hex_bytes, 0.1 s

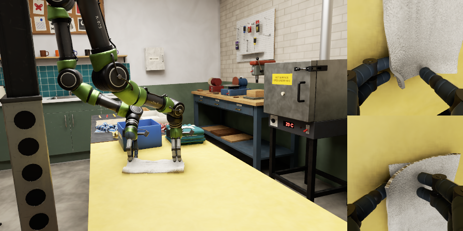R 1 397 1137, 1 94 -33, -7 -33 -94, 35, tips 0 -28 145, 12 25 146, -12 23 147. L -213 397 1161, 0 95 -32, -7 -32 -94, 39, tips 0 29 145, 12 -26 147, -12 -28 147. Base. Camera 1227, -1 17 99, 100 4 0

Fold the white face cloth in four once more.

7FC7F27F88008008009FA8008168008007F18068007F28028027F27FA8008008009328007F0805800816808800800800800800800
